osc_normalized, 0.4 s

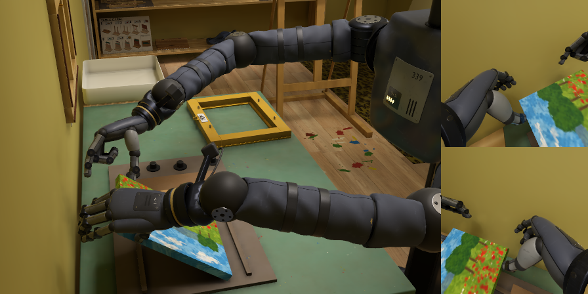R 772 -58 161, 32 60 -73, 93 -8 35, 50, tips 13 2 125, 15 91 126, 6 44 74, -10 40 66, -21 39 60. L 794 126 168, 32 -46 -83, -86 23 -46, 73, tips 14 -3 124, 21 -90 125, 4 -91 125, -12 -91 122, -28 -93 108. Camera 865 808 688, -31 -82 -48, -93 35 0

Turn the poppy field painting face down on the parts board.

[0.029, -0.002, 0.342, 0.000, 0.000, 0.000, 0.01, 0.006, 0.004, -0.001, 0.000, 0.000, 0.000, 0.000, 0.000, 0.000, 0.000, 0.000, 0.000, 0.000, 0.000, 0.000, 0.027, -0.006, 0.345, 0.000, 0.000, 0.000, -0.49, 0.007, 0.000, -0.001, 0.000, 0.000, 0.000, 0.000, 0.000, 0.000, 0.000, 0.000, 0.000, 0.000, 0.000, 0.000]
